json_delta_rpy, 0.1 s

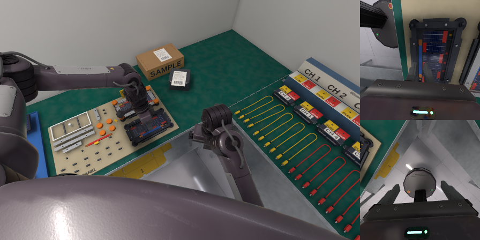R 374 -33 142, 0 0 -100, 0 -100 0, 110. L 456 239 60, -11 -15 -98, 77 61 -18, 18. Camera 123 16 722, 51 11 -85, 21 -98 0

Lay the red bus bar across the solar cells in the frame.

{"left": {"position": {"x": -5.1, "y": 10.3, "z": 0.9}, "rotation": {"roll": 0.1, "pitch": -1.2, "yaw": -6.6}}}
